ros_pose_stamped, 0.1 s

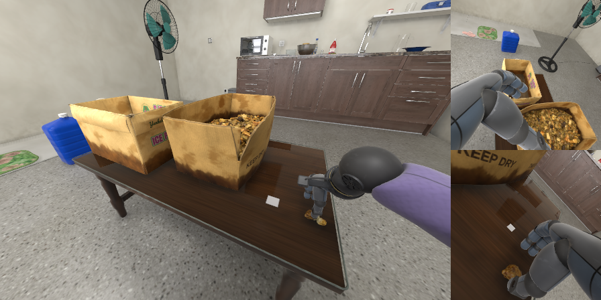R 649 -42 42, -3 0 -100, 99 12 -3, 49, tips 17 7 105, 26 72 107, 7 72 107. L 509 320 652, 79 -22 -57, 1 -93 37, 83, tips 17 11 104, 26 -92 107, 7 -92 107. Camera 296 41 357, 78 39 -48, 44 -90 0
right_pose: {position: {x: 0.6490, y: -0.0418, z: 0.0417}, orientation: {x: -0.663, y: -0.748, z: 0.009, w: 0.012}}
right_gripper: {position: 0.0494}
right_thumb: {thumb_x: 0.0168, thumb_y: 0.0074, thumb_z: 0.1053}
right_index: {index_x: 0.0263, index_y: 0.0724, index_z: 0.1067}
right_middle: {middle_x: 0.0072, middle_y: 0.0724, middle_z: 0.1067}
left_pose: {position: {x: 0.5088, y: 0.3201, z: 0.6524}, orientation: {x: 0.883, y: 0.087, z: 0.430, w: 0.170}}
left_gripper: {position: 0.0826}
left_thumb: {thumb_x: 0.0167, thumb_y: 0.0108, thumb_z: 0.1042}
left_index: {index_x: 0.0263, index_y: -0.0917, index_z: 0.1066}
left_middle: {middle_x: 0.0072, middle_y: -0.0917, middle_z: 0.1066}

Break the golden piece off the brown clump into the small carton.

right_pose: {position: {x: 0.6492, y: -0.0427, z: 0.0362}, orientation: {x: -0.660, y: -0.751, z: 0.010, w: 0.012}}
right_thumb: {thumb_x: 0.0169, thumb_y: 0.0079, thumb_z: 0.1051}
right_index: {index_x: 0.0263, index_y: 0.0723, index_z: 0.1060}
right_middle: {middle_x: 0.0072, middle_y: 0.0723, middle_z: 0.1061}
left_pose: {position: {x: 0.5088, y: 0.3202, z: 0.6523}, orientation: {x: 0.882, y: 0.087, z: 0.430, w: 0.170}}
